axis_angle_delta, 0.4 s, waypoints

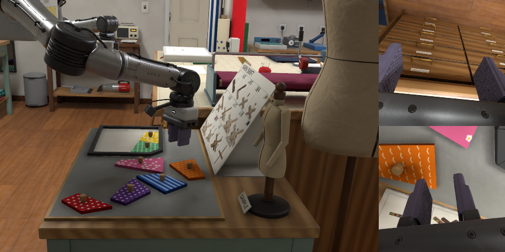R 536 -366 83, -4 -2 -100, -61 79 0, 31. L 243 378 180, 0 0 -100, 0 100 0, 94. Base. Camera 474 -1484 482, 8 95 -30, 100 -7 4

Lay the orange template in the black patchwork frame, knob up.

right position: 2.7 -5.6 -1.1; rotation: 0.52 -0.85 0.01 2.6
left position: 0.0 0.0 0.0
base: 0.0 0.0 0.0
